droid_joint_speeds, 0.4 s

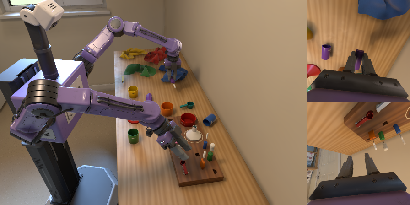R joints 146 17 26 97 83 43 -111, 662 -204 182, 69 -14 -71, 20 98 0, 37. L joints 143 40 15 79 -19 -85 -44, 551 426 122, -1 0 -100, 95 30 -1, 22. Torso joints 691. Base. Camera 634 -765 844, -13 78 -61, 99 16 0

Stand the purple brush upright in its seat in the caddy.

[0.00, -0.01, 0.01, 0.00, 0.00, 0.01, 0.00, 0.61, 0.00, 0.01, 0.00, -0.01, 0.00, 0.00, -0.01, 1.00, 0.000, 0.000, 0.000, 0.078]
